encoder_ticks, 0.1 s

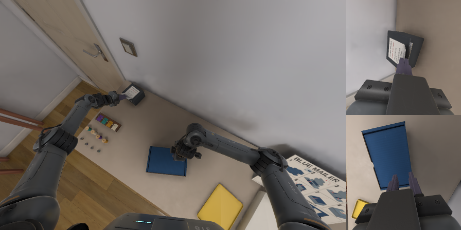R joints 39 22 -75 109 -84 -44 73, 283 -3 1046, 0 21 -98, 100 0 0, 30. L joints 43 36 -54 32 -34 18 -56, 647 403 976, 60 -39 -70, -58 39 -72, 0. Torso joints 693. Base. Head 5 69. Camera 216 5 1800, 36 3 -93, 9 -100 0
2495,2300,1195,3293,1095,1552,2882,30,2532,2458,1435,2411,1662,2248,1407,0,693,0,0,2048,2106,2830

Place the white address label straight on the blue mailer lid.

2495,2300,1195,3293,1094,1552,2883,30,2533,2457,1433,2407,1660,2246,1408,0,693,0,0,2048,2108,2830
